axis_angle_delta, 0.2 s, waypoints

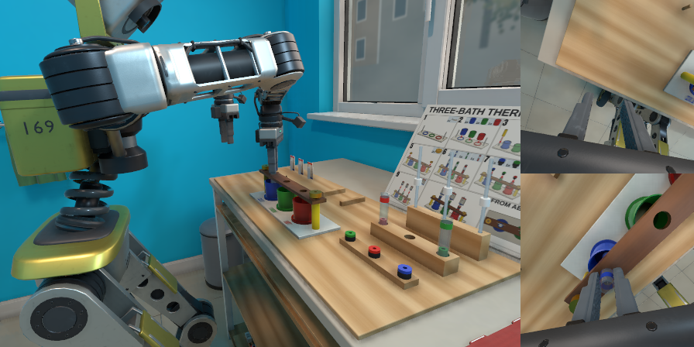R 408 142 109, 0 0 -100, -50 -86 0, 17. L 314 355 173, 0 0 -100, 30 -95 0, 36. Base. Camera 144 -662 325, 26 93 -26, 96 -28 -5

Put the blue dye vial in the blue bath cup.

right position: 0.0 0.0 -0.1; gripper: 2.9
left position: 0.0 0.0 0.0
base: 0.0 0.0 0.0
